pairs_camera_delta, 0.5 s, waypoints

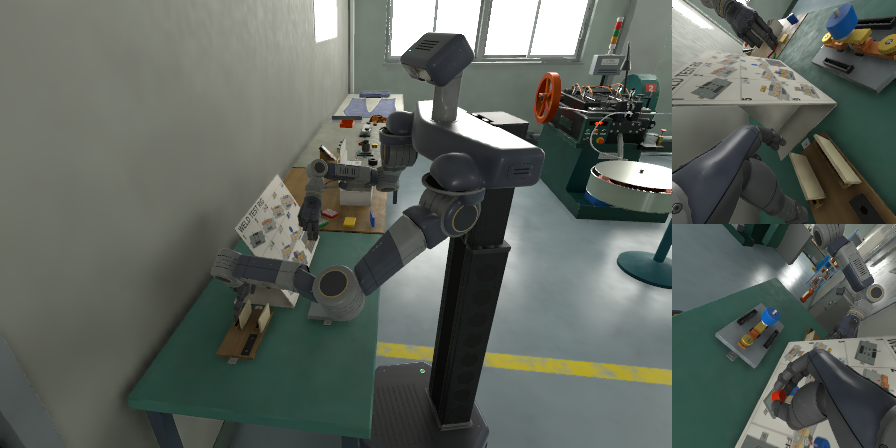R -80 41 1358, -7 87 49, -10 48 -87, 11, tips 15 32 124, 24 57 125, 6 59 125, -10 43 56, -22 41 51. L -271 225 1111, -22 84 50, -16 47 -87, 90, tips 15 6 125, 24 -99 125, 7 -100 125, -10 -40 66, -21 -39 59. Base. Camera 805, -2 -88 -47

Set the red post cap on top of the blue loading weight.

R: position x=+50 y=+55 z=-132 rotation rx=-0.7 ry=-6.6 rz=-3.4 grip=-11 thumb thumb_x=+2 thumb_y=+11 thumb_z=-3 index index_x=-2 index_y=-7 index_z=-3 middle middle_x=+0 middle_y=-5 middle_z=-1 ring ring_x=+0 ring_y=+0 ring_z=+0 little little_x=+1 little_y=-1 little_z=+1 | L: position x=+0 y=+0 z=+0 thumb thumb_x=+0 thumb_y=+0 thumb_z=+0 index index_x=+0 index_y=+0 index_z=+0 middle middle_x=+0 middle_y=+0 middle_z=+0 ring ring_x=+0 ring_y=+0 ring_z=+0 little little_x=+0 little_y=+0 little_z=-1 | base forward=+0 left=+0 turn_left=+0.0
